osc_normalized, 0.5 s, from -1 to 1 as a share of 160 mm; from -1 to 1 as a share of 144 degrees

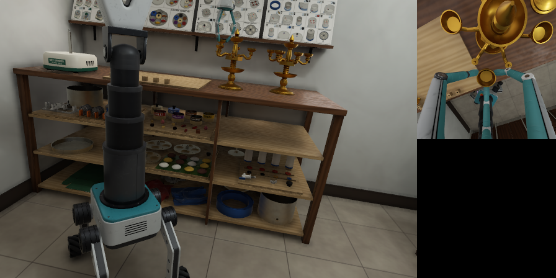R 255 -586 1060, 0 0 -100, -100 10 0, 41, tips 0 -28 199, 23 13 199, -24 14 199. Base. Camera -965 267 1016, 78 -53 -33, -53 -84 10

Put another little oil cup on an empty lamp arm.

[-0.252, -0.192, -0.061, 0.000, 0.002, 0.007, 0.69, 0.000, 0.000, 0.000, 0.000, 0.000, 0.000, 0.000, 0.000, 0.000, 0.000, 0.000, 0.000]
